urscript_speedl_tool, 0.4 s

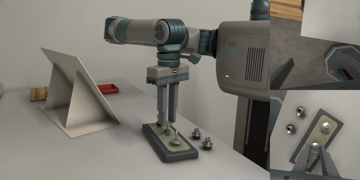R 94 282 703, 0 100 0, -79 0 -61, 29. L 403 164 466, 0 100 0, -62 0 78, 128. Base. Camera 361, 0 26 97, 100 1 0

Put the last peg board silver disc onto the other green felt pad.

speedl(in_tool([-0.001, 0.000, 0.024, 0.00, 0.00, 0.00]), a=5) # right
rq_move(253) # right
speedl(in_tool([0.000, 0.000, 0.000, 0.00, 0.00, 0.00]), a=5) # left
rq_move(0) # left
set_base([0.000, 0.000, 0.000])
